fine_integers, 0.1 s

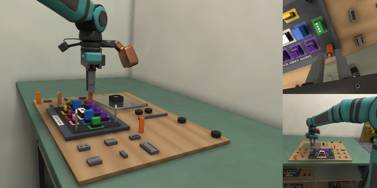R 431 518 86, -1 1 -100, -17 98 1, 23. Camera 411 -262 256, 24 94 -23, 97 -23 5
43138,51846,8581,2729,-31248,-110,2278

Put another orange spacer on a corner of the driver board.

41969,52512,10538,2729,-31246,-107,2278
